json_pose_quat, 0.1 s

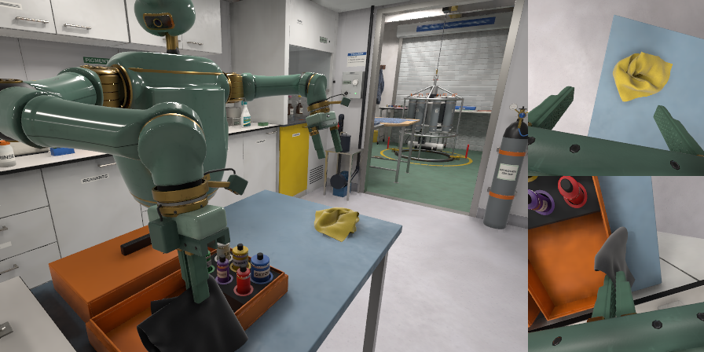R 572 -379 124, 14 -1 -99, 99 -2 14, 3. L 468 247 200, 34 0 -94, -1 -100 0, 110. Base. Camera 853 -594 391, -58 76 -29, 79 61 0
{"right": {"position": [0.572, -0.379, 0.124], "rotation": [0.053, 0.712, 0.698, 0.045], "gripper": 0.003}, "left": {"position": [0.468, 0.247, 0.200], "rotation": [0.001, 0.985, -0.005, 0.174], "gripper": 0.110}, "base": [0.000, 0.000, 0.000]}

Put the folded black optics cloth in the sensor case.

{"right": {"position": [0.530, -0.378, 0.100], "rotation": [0.054, 0.712, 0.698, 0.050], "gripper": 0.000}, "left": {"position": [0.469, 0.248, 0.200]}}
